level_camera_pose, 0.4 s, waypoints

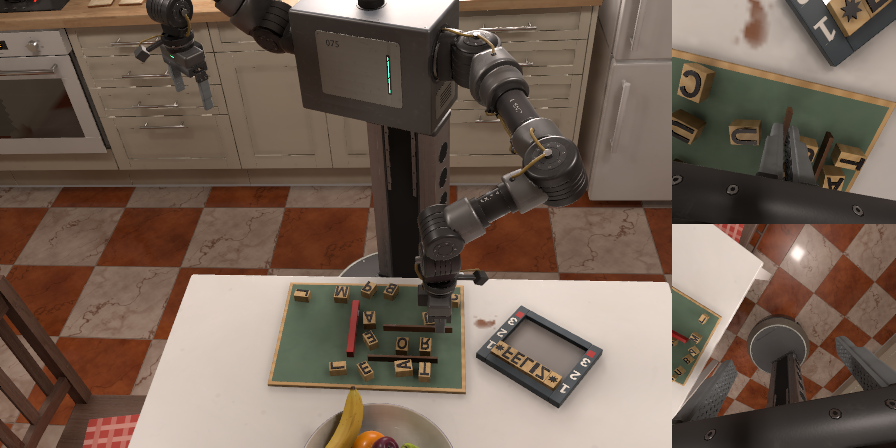R -407 808 1383, 0 100 0, -66 0 75, 110. L 105 1192 984, 0 100 0, -12 0 -99, 5. Camera 1999, -7 66 74, 99 10 0
R398702596500600500434500575110 L526798496500600500488500401005

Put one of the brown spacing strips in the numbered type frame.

L559793484500600500465500406000
